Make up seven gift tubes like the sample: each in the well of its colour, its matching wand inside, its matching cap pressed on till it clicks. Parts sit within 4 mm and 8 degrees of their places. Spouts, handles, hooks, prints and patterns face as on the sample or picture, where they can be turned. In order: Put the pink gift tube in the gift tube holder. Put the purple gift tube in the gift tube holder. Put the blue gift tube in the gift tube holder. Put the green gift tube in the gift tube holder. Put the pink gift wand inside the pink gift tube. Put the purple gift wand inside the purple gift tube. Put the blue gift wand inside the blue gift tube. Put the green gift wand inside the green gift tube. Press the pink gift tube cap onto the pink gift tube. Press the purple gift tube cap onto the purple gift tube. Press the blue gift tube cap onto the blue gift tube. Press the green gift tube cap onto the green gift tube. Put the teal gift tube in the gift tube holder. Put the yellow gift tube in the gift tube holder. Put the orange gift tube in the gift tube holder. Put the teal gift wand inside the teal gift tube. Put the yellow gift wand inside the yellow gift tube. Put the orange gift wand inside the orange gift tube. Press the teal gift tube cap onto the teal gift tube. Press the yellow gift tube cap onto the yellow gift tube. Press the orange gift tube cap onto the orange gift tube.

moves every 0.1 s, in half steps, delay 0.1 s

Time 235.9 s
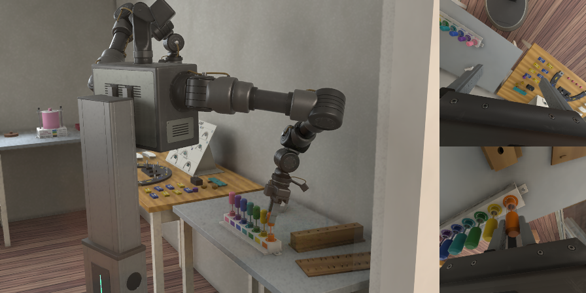C512 R536657664475597495520500402024e574555622 L450561763500600500426500568110e400481802

hold
hold
hold
hold
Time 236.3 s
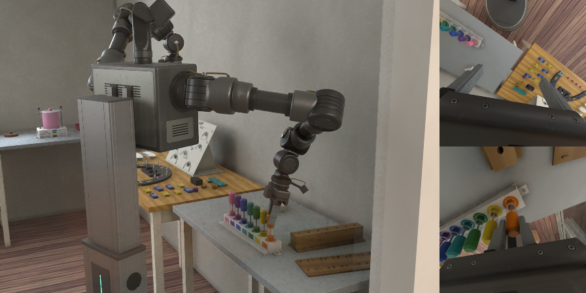C512 R536659664475597495520500402024e574556622 L450562763500600500426500568110e400481802

R500500500500500500513
hold
hold
hold
R500496500
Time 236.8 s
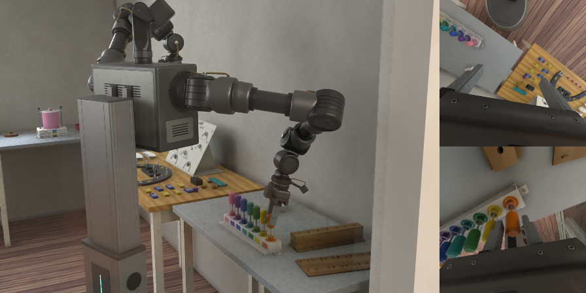C512 R536659664475597495520500402037e574556622 L450562763500600500426500568110e400481802

R500482500
R502464502
R504450508500500498500
R513442521502500494500
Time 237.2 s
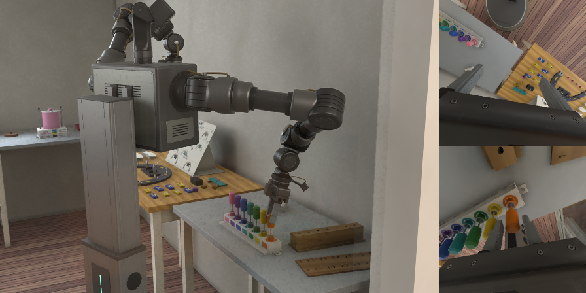C512 R537654664475597495520500402037e574553621 L450562763500600500426500568110e400481802

R530442547502500488500e509464530
R545446570503500482500e516458557
R557450588503500480500
R561454590503500478500
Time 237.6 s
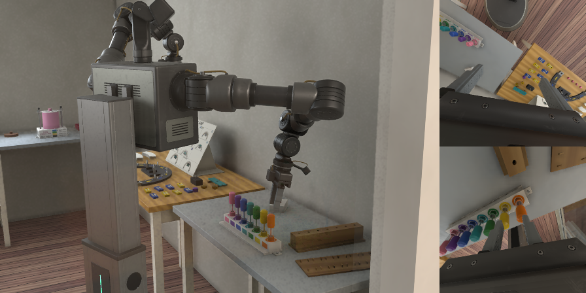C512 R542644672482598497520501402037e575547626 L449561763500600500426500568110e400481802

R561456594505500478500
R553470584505500480500
R542486564503500486500
R526498541502500490500
